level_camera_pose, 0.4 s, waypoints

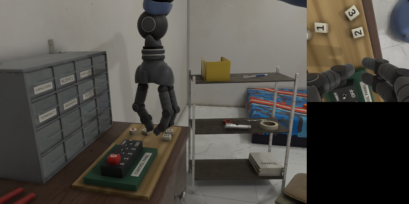R -5 259 653, -1 100 -6, 83 -3 -56, 11, tips 0 -18 177, 15 16 178, -15 16 178. Base. Camera 343, -1 28 96, 100 4 0
R499565413499600494583497444011t500500500i500500500m500500500 B500500500

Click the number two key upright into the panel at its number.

R506568425499600495583498444011m500500501
